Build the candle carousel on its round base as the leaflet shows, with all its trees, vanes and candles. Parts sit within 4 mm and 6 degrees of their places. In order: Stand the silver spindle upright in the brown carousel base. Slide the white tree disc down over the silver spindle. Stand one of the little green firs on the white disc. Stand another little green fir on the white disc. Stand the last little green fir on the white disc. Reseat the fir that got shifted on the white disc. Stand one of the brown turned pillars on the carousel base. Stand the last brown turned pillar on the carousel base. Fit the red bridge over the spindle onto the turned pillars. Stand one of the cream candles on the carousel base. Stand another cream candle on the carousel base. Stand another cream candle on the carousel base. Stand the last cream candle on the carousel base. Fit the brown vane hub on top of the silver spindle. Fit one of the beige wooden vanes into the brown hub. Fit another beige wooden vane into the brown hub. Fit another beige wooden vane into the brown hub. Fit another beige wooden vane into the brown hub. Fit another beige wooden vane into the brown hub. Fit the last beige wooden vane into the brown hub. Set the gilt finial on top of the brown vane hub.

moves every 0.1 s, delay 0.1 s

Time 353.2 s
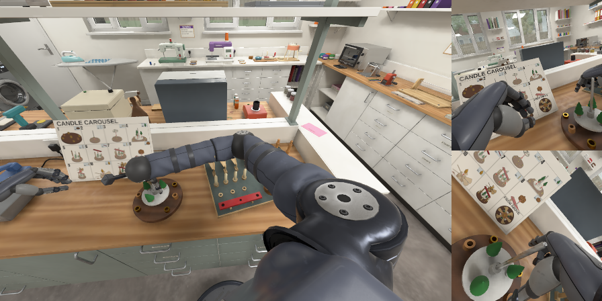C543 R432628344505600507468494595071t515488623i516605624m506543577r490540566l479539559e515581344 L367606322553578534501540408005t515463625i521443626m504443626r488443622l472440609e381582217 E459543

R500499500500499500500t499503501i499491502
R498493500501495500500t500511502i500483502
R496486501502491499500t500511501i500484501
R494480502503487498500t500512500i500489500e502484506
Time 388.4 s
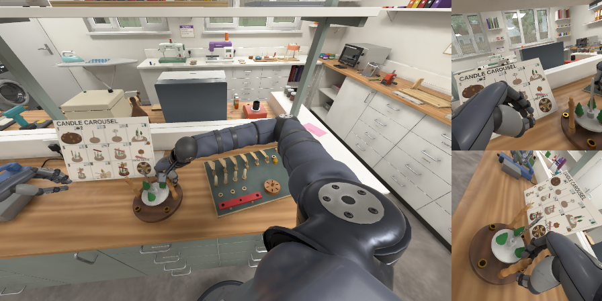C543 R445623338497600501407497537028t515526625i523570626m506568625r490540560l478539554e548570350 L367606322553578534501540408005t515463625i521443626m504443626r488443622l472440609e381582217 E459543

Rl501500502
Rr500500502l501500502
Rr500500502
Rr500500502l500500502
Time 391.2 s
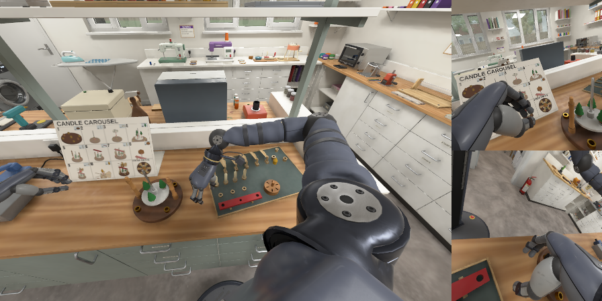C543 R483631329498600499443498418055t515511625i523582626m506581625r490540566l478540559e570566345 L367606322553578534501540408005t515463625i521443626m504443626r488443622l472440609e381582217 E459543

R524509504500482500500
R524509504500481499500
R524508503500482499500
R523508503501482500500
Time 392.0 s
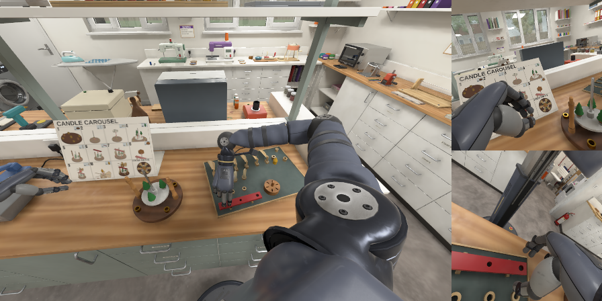C543 R503639332499600500494499400055t515511625i523582626m506581625r490540566l478540559e574567344 L367606322553578534501540409005t515463625i521443626m504443626r488443622l472440609e381582217 E459543

R524509503500482499500
R523509503501482500500
R521509503501484500500
R516510502500489499500
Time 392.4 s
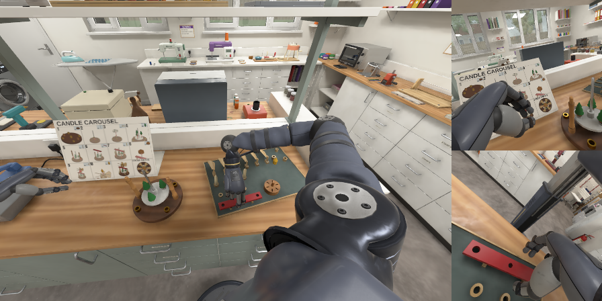C543 R514643334499600500521500402055t515511625i523582626m506581625r490540566l478540559e576567343 L367606322553578534501540408005t515463625i521443626m504443626r488443622l472440609e381582217 E459543

R509510501500493499500e498500501
Re497498502
hold
hold
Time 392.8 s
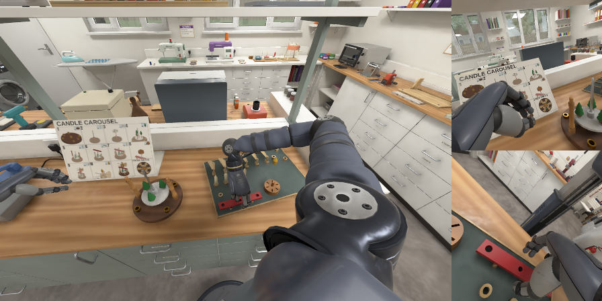C543 R517646334500600500530500405055t515511625i523582626m506581625r490540566l478540559e576567343 L367606322553578534501540408005t515463625i521443626m504443626r488443622l472440609e381582217 E459543

hold
R499505500t500506500i500496500m500495500
R498510500
R498512499500501501500i500495500m500495500
R498511499t500504500i500495500m500495500
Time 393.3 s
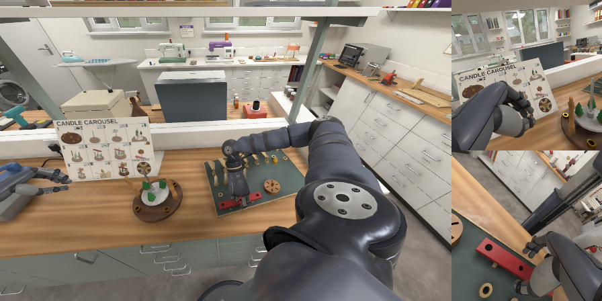C543 R516648334500600500530500405048t515515625i523579626m506578625r490540566l478540559e575568343 L367606322553578534500540408005t515463625i521443626m504443626r488443622l472440609e381582217 E459543

R499508500t500504500i500494500m500495500
R500504500t500504500i500494500m500495500
R500502500t500505500i500494500m500495500
Rt500505500i500494500m500495500
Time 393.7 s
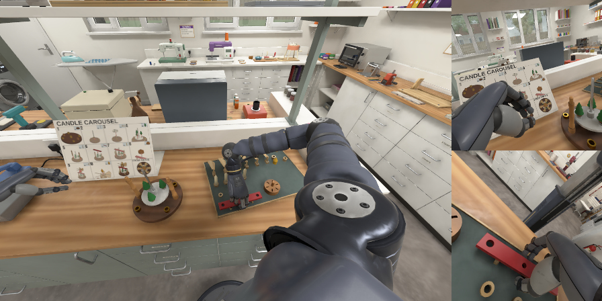C543 R516651334499600500529500404037t515520625i523572626m506572625r490540566l478540559e574569343 L367606322553578534501540408005t515463625i521443626m504443626r488443622l472440609e381582217 E459543

Rt500505500i500494500m500495500
Rt500505500i500493500m500495500
Rt500501500i500498500m500494500
Rt501507498i500496499m500498499
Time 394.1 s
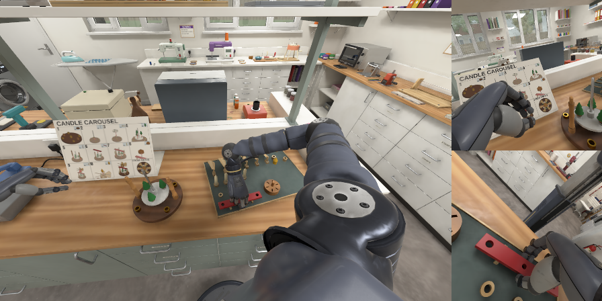C543 R516651334499600500529500404027t515524625i523566626m506567626r490540566l478540559e574569343 L367606322553578534501540408005t515463625i521443626m504443626r488443622l472440609e381582217 E459543

Rt501515496i499494497m500496497r500500497l501500498
Rt502521494i499492497m500494496
Rt501519495i499491497m500492497r500500497l501500497
Rr500500497
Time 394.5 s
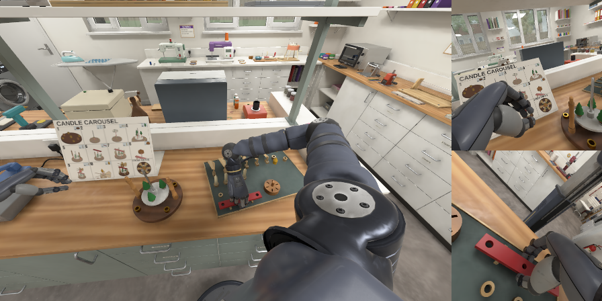C543 R516651334499600500529500404025t515526624i523566625m506566625r490540564l479540558e574569343 L367606322553578534501540408005t515463625i521443626m504443626r488443622l472440609e381582217 E459543

R500498499r500500497l500500498
R500495500r500500497l500500498
R500489500
R500484500t502518496r500501497l500501498
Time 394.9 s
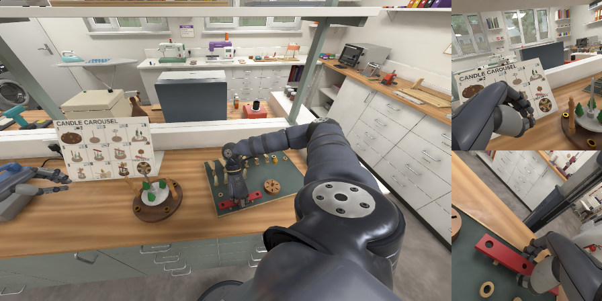C543 R516651334499600500529500404025t515526624i524566625m506566625r490540561l479540555e574569343 L367606322553578534501540408005t515463625i521443626m504443626r488443622l472440609e381582217 E459543

R500480500
R501480500r500501498l500501498
R500488499
Rt503518495r499501498l500501498
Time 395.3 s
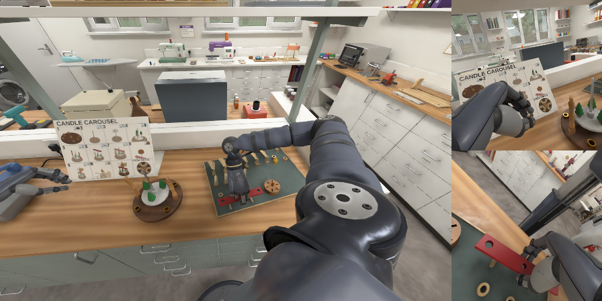C543 R516643334499600500529501404025t515526625i524566625m506566625r490541558l479541553e576566343 L367606322553578534501540408005t515463625i521443626m504443626r488443622l472440609e381582217 E459543

R500500500
hold
Rr500502499
hold
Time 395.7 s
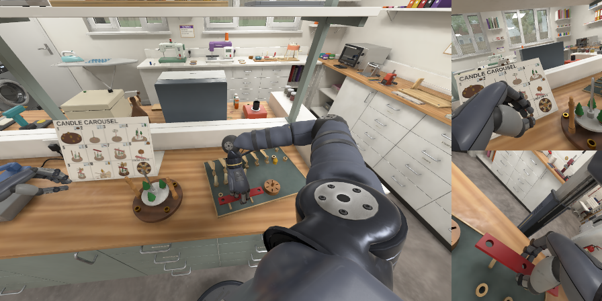C543 R516642334499600500529500404025t516526625i524566625m506566625r490542556l478542551e577566342 L367606322553578534501540408005t515463625i521443626m504443626r488443622l472440609e381582217 E459543

R498497500500502500500
R493493500500506500500
R488491501500512500500
R485490501500516500500
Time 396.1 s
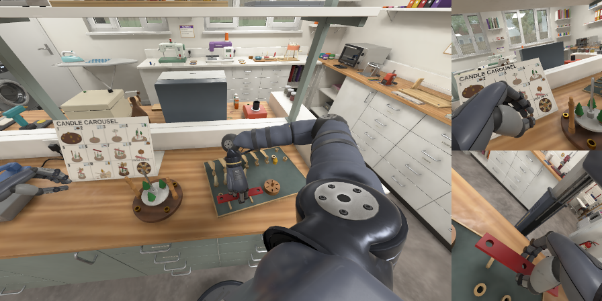C543 R514640334499600500523500403025t516526625i524566625m506566625r490543556l478542551e576566343 L367606322553578534500540408005t515463625i521443626m504443626r488443622l472440609e381582217 E459543

R484490501500518500500
R483491500500518500500
R482491501500518500500
R482490501500519500500
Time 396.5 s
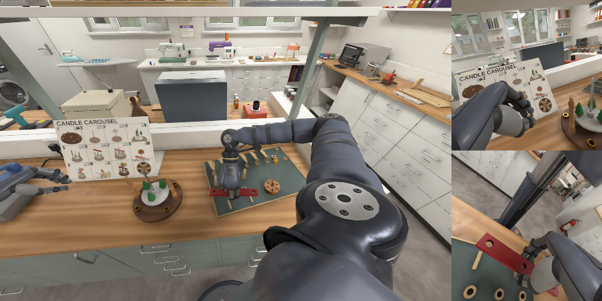C543 R507636335500600500496500400025t516526625i524566625m506566625r490543555l478542551e577565343 L367606322553578534501540408005t515463625i521443626m504443626r488443622l472440609e381582217 E459543

R483490501500519500500
R483490500500518500500e502494500
R483491500500518500500
R482490501500519501500
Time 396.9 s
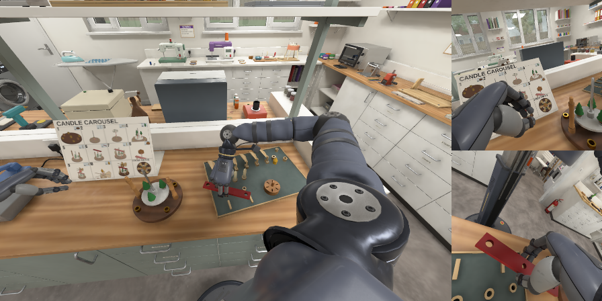C543 R499632335500600500469500405025t516526625i524566625m506566625r490543556l478542551e577564343 L367606322553578534500540408005t515463625i521443626m504443626r488443622l472440609e381582217 E459543

R482490501500519501500
R483490500501518500500
R483491500501518500500
R482491501500518500500
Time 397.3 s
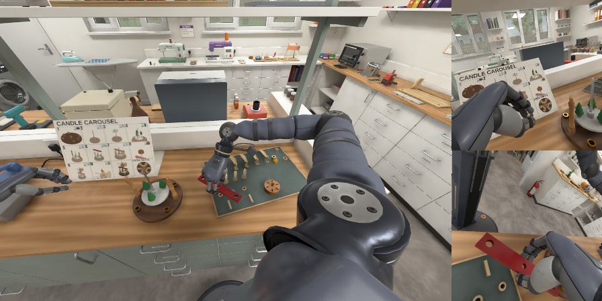C543 R492628335500600501444501417025t516526625i524566625m506566625r490543555l478542551e577563342 L367606322553578534501540408005t515463625i521443626m504443626r488443622l472440609e381582217 E459543

R482490501500519500500
R483490500500519501500
R483491500500518501500
R483491501500518500500
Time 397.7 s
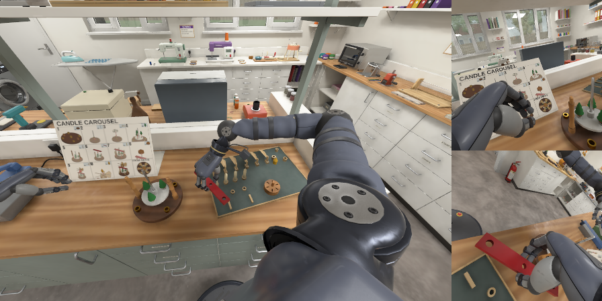C543 R484624336500600501423500436025t516526625i524566625m506566625r490543556l478542551e578562343 L367606322553578534501540408005t515463625i521443626m504443626r488443622l472440609e381582217 E459543

R482490501500518500500
R482490500500519500500
R482490500500519500500e493494504
R483490501501519500500
